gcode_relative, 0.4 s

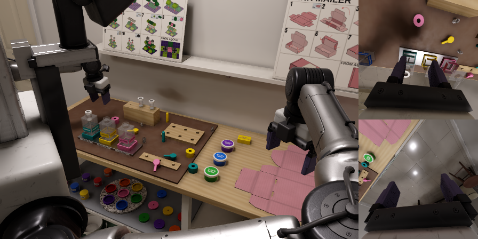R 560 -187 327, 0 0 -100, 0 -100 0, 94. L 334 607 182, 12 8 -99, 58 -82 0, 52. Base. Camera 70 -513 728, 44 74 -51, 87 -50 1

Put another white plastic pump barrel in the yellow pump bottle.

T2 G91 G1 X100.0 Y12.6 Z-11.4 A-0.2 B0.1 C-0.5 S51.6
